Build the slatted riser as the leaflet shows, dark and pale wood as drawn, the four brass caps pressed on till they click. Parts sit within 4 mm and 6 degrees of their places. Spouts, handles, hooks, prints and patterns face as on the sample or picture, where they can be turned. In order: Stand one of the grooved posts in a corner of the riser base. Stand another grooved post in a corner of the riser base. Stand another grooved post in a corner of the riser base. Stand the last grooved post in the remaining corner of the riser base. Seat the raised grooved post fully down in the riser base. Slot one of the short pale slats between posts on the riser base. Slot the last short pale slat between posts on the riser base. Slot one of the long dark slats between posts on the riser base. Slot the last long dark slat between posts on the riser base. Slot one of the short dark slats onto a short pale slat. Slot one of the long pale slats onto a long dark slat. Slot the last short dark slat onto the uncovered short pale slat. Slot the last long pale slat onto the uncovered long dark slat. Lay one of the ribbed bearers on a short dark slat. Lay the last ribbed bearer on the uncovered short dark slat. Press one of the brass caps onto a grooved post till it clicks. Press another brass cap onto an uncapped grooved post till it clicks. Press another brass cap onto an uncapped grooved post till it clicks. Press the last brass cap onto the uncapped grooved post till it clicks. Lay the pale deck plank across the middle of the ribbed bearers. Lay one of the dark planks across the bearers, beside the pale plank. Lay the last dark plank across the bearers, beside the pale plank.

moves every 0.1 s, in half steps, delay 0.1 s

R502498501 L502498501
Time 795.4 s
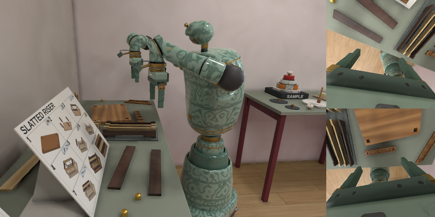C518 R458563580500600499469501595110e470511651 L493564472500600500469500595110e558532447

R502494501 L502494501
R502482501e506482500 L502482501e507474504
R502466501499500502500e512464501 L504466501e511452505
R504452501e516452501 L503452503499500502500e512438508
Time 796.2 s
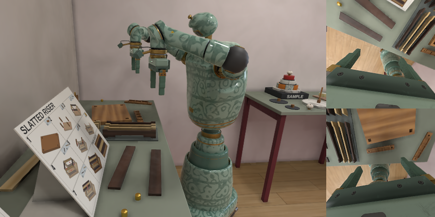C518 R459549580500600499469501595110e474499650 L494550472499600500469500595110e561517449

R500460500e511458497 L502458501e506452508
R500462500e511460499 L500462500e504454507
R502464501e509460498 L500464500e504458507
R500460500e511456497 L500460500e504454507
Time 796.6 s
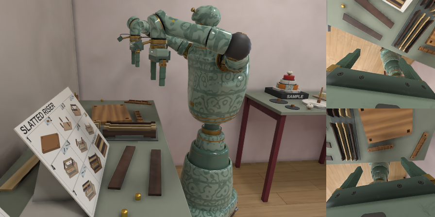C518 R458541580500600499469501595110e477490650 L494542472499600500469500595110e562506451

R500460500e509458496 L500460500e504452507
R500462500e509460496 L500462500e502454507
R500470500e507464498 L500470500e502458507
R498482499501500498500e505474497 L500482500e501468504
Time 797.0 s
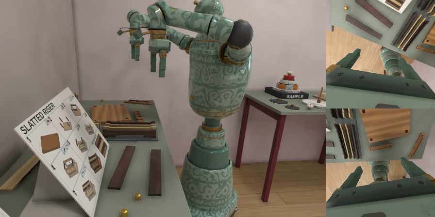C518 R458533580500600499469501595110e479481649 L494533472499600500469500595110e562496453

L500496500
hold
hold
L500494500500500500500
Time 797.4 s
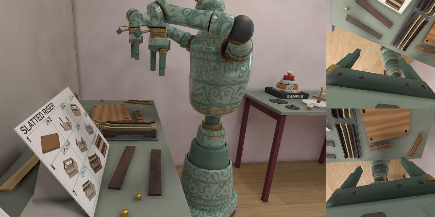C518 R458532580501600499469501595110e479478648 L493533472499600500469500595110e563493453

L502496501
B501500499
B502499494
B505498486
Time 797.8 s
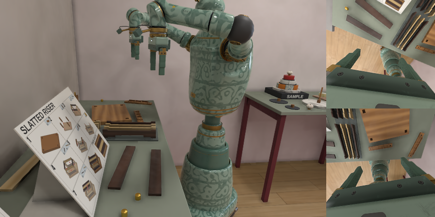C518 R458531580500600499469501595110e479478648 L493532472499600500469500595110e562492453

B509497478
R499500504 B512495472
B515494465
B517493459
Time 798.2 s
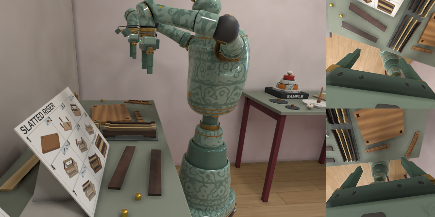C518 R453531589500600499476501597110e479478655 L481533479499600500476500597110e551492455

B519492452
B521492448
B523491444
B524490440
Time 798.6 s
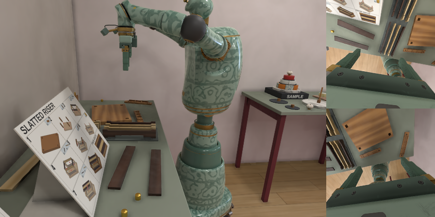C518 R446531609500600499490501600110e481478669 L457532496499600500490500600110e524492461

B525489438
B526489436
B526489436
B525489437
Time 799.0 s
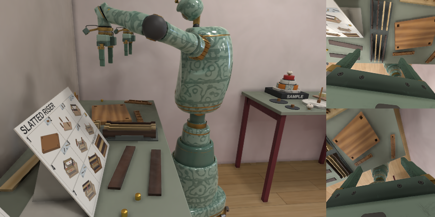C518 R441531635500600499509501600110e486478687 L430532522500600500509500600110e490492475

B525490439
B525490440
B523491444
B521491448
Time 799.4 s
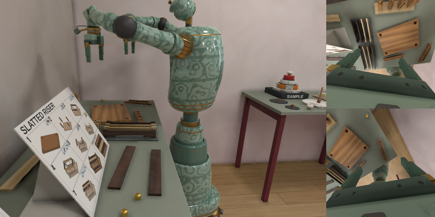C518 R440531661500600499527501596110e495478704 L409533552500600500527500596110e460492495

B519492453
B516493459
B514495466
B512496473
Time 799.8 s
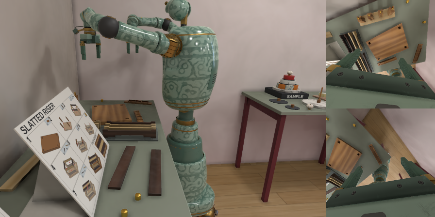C518 R443532680500600499540501592110e504478716 L398532576500600500540500592110e439492514

B509497479
B505498486
hold
hold
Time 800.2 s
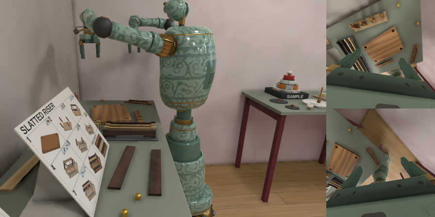C518 R445532688500600499545501589110e508478721 L394533587500600500545500589110e430492524

hold
hold
hold
hold
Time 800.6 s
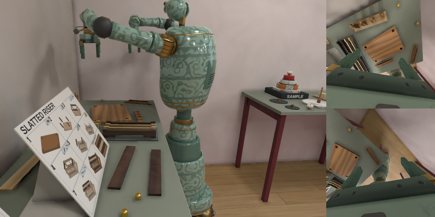C518 R445531687500600499545501589110e508478721 L394532586500600501545500589110e430492524

hold
hold
hold
hold
E507498
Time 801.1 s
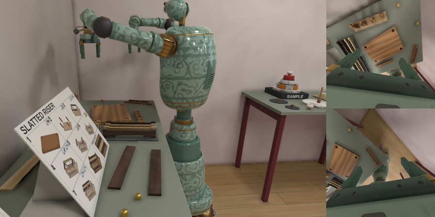C518 R445531687500600499545501589110e508478721 L394532586500600501545500589110e430492524

E529492
E561484
E589476
E602473
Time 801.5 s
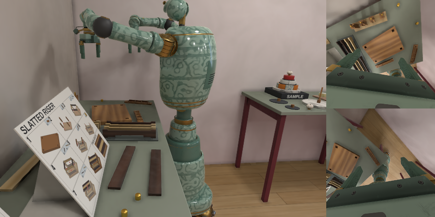C518 R445531687500600499545501589110e508478721 L394532586500600501545500589110e430492524

E595475
E567482
hold
hold
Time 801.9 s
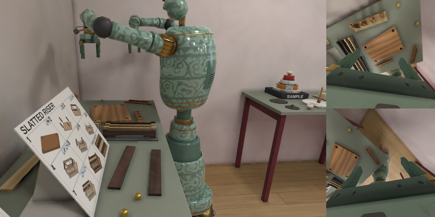C518 R445531687500600499545501589110e508478721 L394532586500600501545500589110e430492524

hold
hold
hold
hold
R514498509 L494510494500496500460
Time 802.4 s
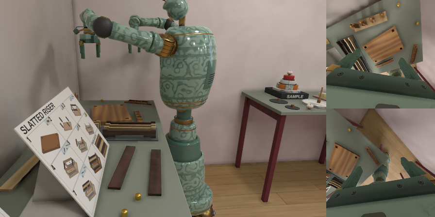C518 R445531687500600499545501589110e508478721 L394532586500600501545500589110e430492524

R529498519 L485522487500492500460
R546500534 L471546477500484500460
R560500545 L459568470500478500474
R566498549 L454582464500476500500
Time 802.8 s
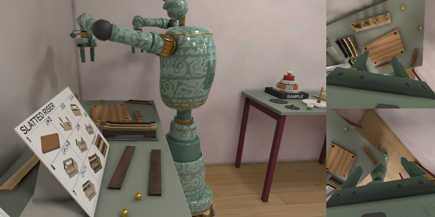C518 R452532693500600499545501589110e514478725 L389540582500600501537500593051e430495523

R568498549 L450588462500474502500
R568498551 L448590459500474502500
R568498551 L450590462500474502500
R568498549 L450588464500474502500
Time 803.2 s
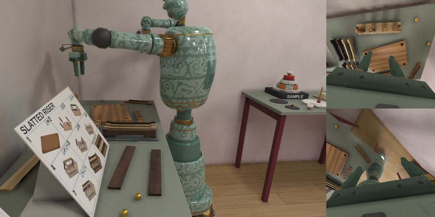C518 R467532703499600499545501589110e530479734 L378559574500600500519500598048e429504522

R568498549 L450586464500474502500
R568498549 L454580464500476502500
R568498549 L459572468500480502500
R562498547 L471554479500486502500
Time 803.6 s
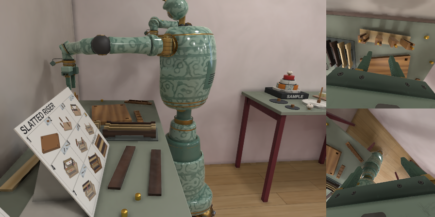C518 R481532713499600499545502589110e546483739 L368577567500600500500500600048e427512524

R558498545502500498500e566506501 L483536487500490502500
R548498536e561468483 L490520494
R539498526e554440469 L496510496
R527498517502502500500e540442468 L498506498
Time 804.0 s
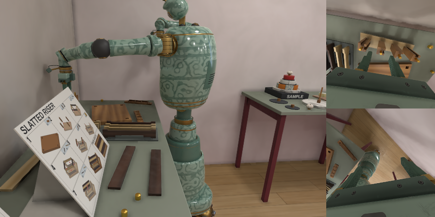C518 R492532722499600499544501590110e561483739 L364584564500600500494500600048e426516527

R516498509e519468481
R506500504500502498500
hold
hold
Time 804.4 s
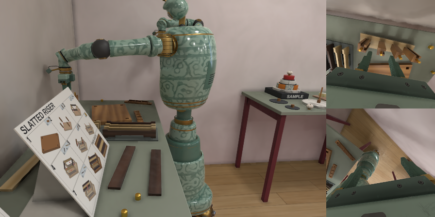C518 R495532723500600499545501589110e566476734 L364585564499600500494500600048e426517527

hold
hold
hold
L502514500500498500500
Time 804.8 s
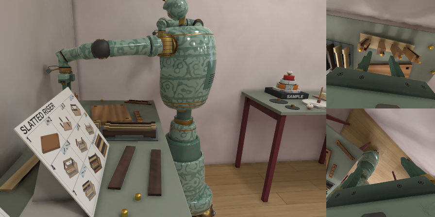C518 R495532723500600499545501589110e566476734 L364585564499600500494500600048e426517527

L502532502
L500554502
L500566500
L500560500
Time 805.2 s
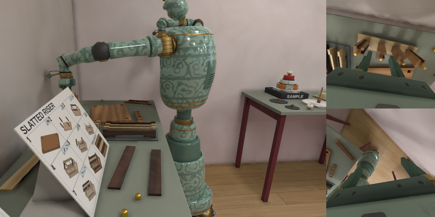C518 R495532723500600499545501589110e566476734 L364594565500600500493500600048e426520529

L502546500
L502524500
L500510498
L500502500
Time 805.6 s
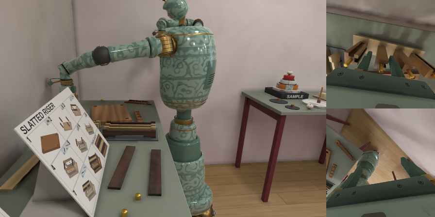C518 R495532723500600499545501589110e566476734 L364602564500600500493500600048e426525531

hold
L500500500500500500460
L500498500500500500460
L502498500500500500466
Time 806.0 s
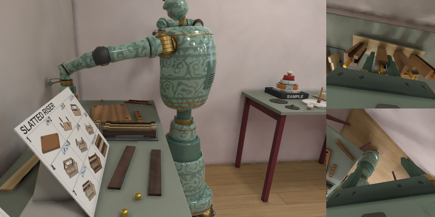C518 R495532723500600499545501589110e566476734 L364602565499600500493500600026e426525532

hold
hold
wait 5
L502484498
L502466498500502500500e500476490
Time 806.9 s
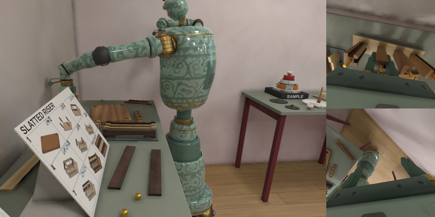C518 R495532723500600499545501589110e566476734 L364602565499600500493500600026e426525531

L510444500500506500500
L520432503500512500500
L534450508500522500500
L541478514500532498500
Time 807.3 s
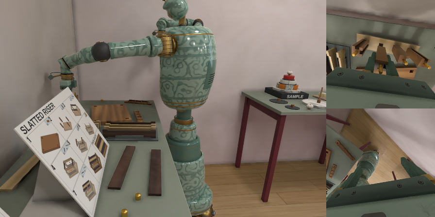C518 R495532723500600499545501589110e566476734 L366592565499600500498500600026e427519527

L539492526500538498500
L530496537500538498500
L524498547500538500500
L520498551500538500500
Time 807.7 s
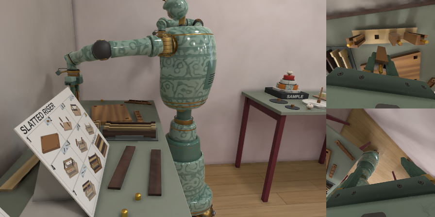C518 R495532723500600499545501589110e566476734 L374589570499600500524500597026e428518523

L520496553500538500500
L517496555500536500500
L517496555502536500500
L518496553502538500500
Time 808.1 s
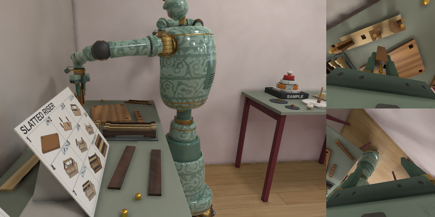C518 R495532723500600499545501589110e566476734 L378588581499600500550500587026e426518528

L518496553500538500500
L517496555500536500500
L517496555500536500500
L518496553500536500500
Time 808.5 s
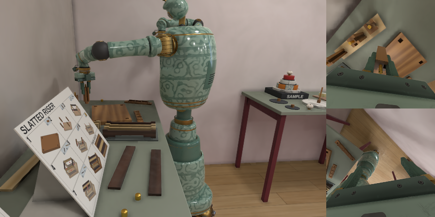C518 R495532723500600499545501589110e566476734 L382588593499600501572500570026e424519534

L518496553500536500500
L518496553500536500500e492498536
L516498549500534500500e492498536
L514498543500530500500
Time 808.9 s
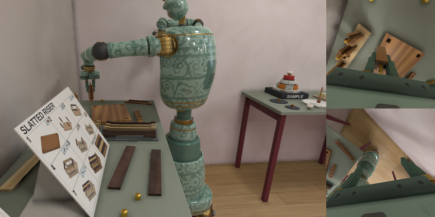C518 R495532723500600499545501589110e566476734 L385587605500600500588500547026e422520542

L510500533500522500500
L507504522502514500500
L504504510502508500500
L502504502
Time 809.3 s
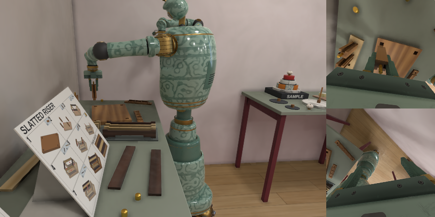C518 R495532723500600499545501589110e566476734 L388588612500600501595500531026e421521548

hold
hold
hold
L502512500498500500500
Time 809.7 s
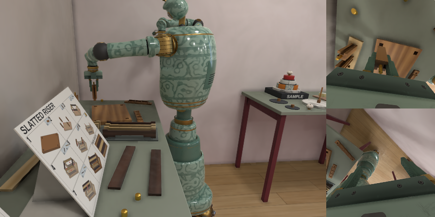C518 R495532723500600499545501589110e566476734 L388588612500600501595500530026e421521548

L502528500
L504542500
L502546500
L502540500
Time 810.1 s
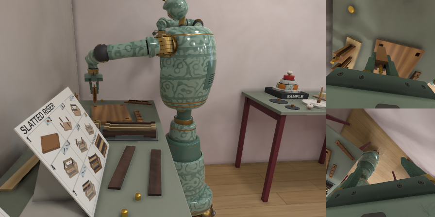C518 R495532723500600499545501589110e566476734 L388594613500600500595500530026e421524549

L500532500
L500526498
L502528496
L502534496
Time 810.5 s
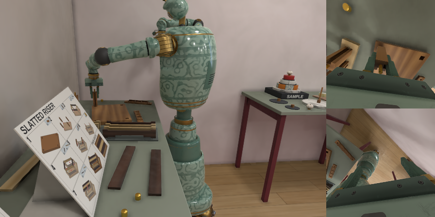C518 R495532723500600499545501589110e566476734 L388600613500600501595500530026e422528550

L502540496
L500534496
L502532496
R496500500 L496502500500500502500
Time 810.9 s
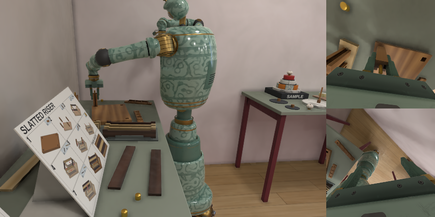C518 R495532723500600499545501589110e566476734 L389603613501600502595498530026e422529551

hold
hold
L498500500500500500500
hold
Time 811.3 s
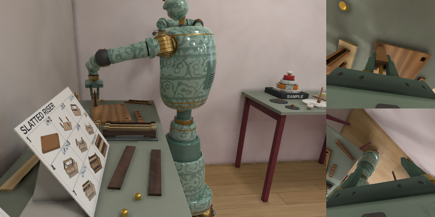C518 R495532723500600499545501589110e566476734 L388603613501600501595499530026e422529550

L500500500
hold
hold
hold
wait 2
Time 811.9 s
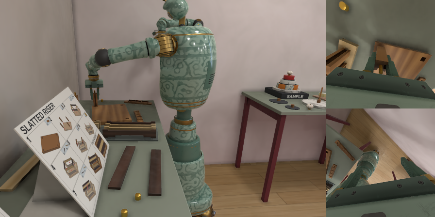C518 R495532723500600499545501589110e566476734 L388603613501600501595499530026e422529551

hold
hold
hold
L500500500498500502521
L498502500
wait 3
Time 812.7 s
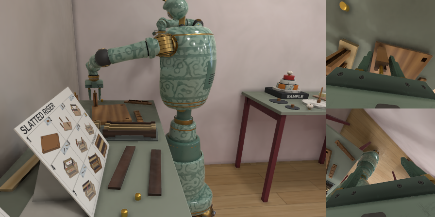C518 R495532724500600499545501589110e566476734 L388603613500600500595500530047e422529551

hold
hold
L500486500
L500470500
L500444500
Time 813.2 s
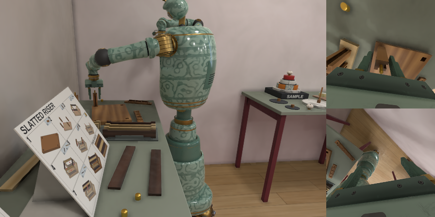C518 R495532723500600499545501589110e566476734 L388601613500600500596500530047e422529551

L498424494
L481420475500504500500
L466434454500510500500
L451462436500514500500
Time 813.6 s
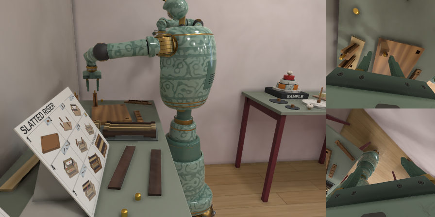C518 R495532724500600499545501589110e566476734 L385586610499600501596500528047e421522547

L442486423498516500500
L438498419498516500500
L440500419500516500500
L447500427500514500500
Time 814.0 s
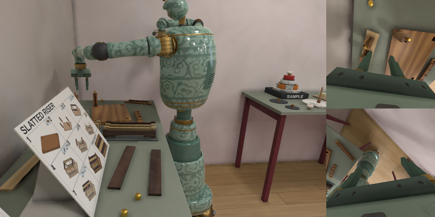C518 R495532723500600499545501589110e566476734 L373583594500600500599500516047e422520541

L455502436500512500500
L466504454498510502500
L477506469498506502500
L489504485
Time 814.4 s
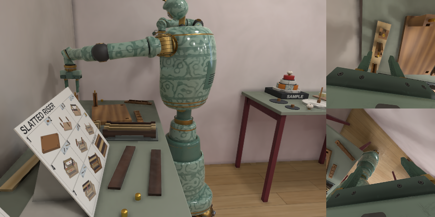C518 R495532723500600499545501589110e566476734 L364584582500600500600500507047e423521539

L496502494
hold
L500500500
L500500500
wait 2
L502514500
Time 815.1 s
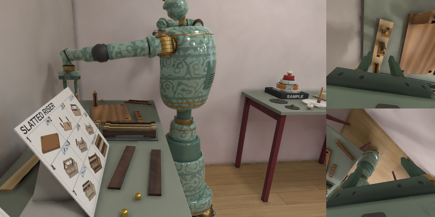C518 R495532723500600499545501589110e566476734 L363585580500600500600500507047e423522539

L502534498
L502556498502502500500
L502566500
L502562500500500500500
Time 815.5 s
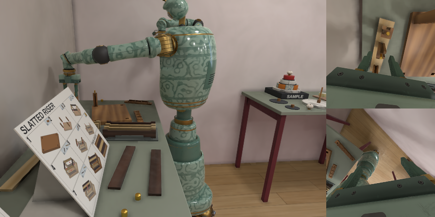C518 R495532723500600499545501589110e566476734 L363592580500600500600500507047e423525540

L500546500e501516514
L500526500
L500512498
hold
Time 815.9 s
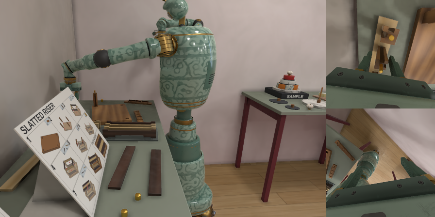C518 R495532723500600499545501589110e566476734 L363602580500600500600500507047e423530543

hold
L500498500500500500460
L500498500500500500460
L502498500500500500464
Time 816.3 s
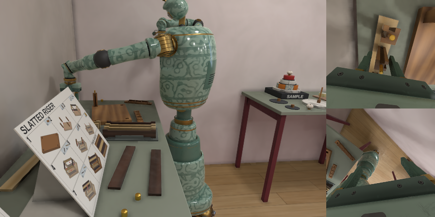C518 R495532723500600499545501589110e566476734 L363603580500600500600500507036e423530543

hold
L500500500
hold
hold
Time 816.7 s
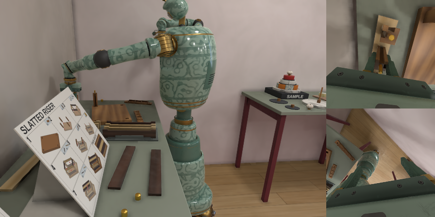C518 R495532723500600499545501589110e566476734 L363602580500600500600500507026e423530543

hold
L500484500
L504466498
L517444489500498500500
